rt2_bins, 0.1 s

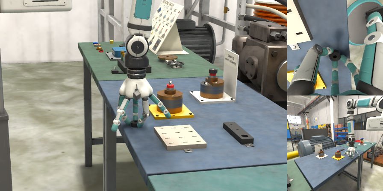R 364 -111 15, 0 0 -100, -24 97 0, 28, tips 0 -22 147, 108 -35 133, 13 18 147, -13 18 147, -108 -35 134. Base. Camera -222 -1446 542, 40 87 -29, 91 -41 2

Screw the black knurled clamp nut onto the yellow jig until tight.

0 128 128 130 128 128 128 234 128 128 128 127 128 129 128 128 128 128 128 128 130 129 129 128 128 128
